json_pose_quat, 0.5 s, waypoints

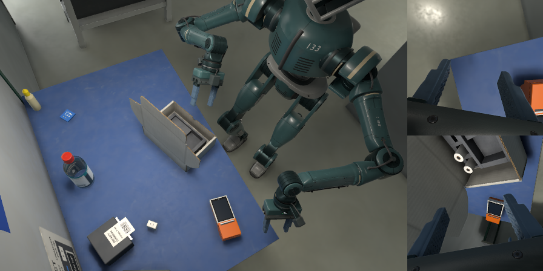R 459 -104 210, 56 35 -75, -82 31 -47, 71. L 566 382 109, 31 34 -89, 75 -66 1, 61. Base. Camera 940 285 1136, -37 -27 -89, -72 69 9
{"right": {"position": [0.459, -0.104, 0.210], "rotation": [0.351, -0.585, 0.730, -0.043], "gripper": 0.071}, "left": {"position": [0.566, 0.382, 0.109], "rotation": [0.094, -0.883, -0.404, -0.220], "gripper": 0.061}, "base": [0.000, 0.000, 0.000]}

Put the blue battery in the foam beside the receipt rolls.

{"right": {"position": [0.484, -0.150, 0.196], "rotation": [0.377, -0.444, 0.812, 0.044]}, "base": [0.001, 0.000, 0.000]}
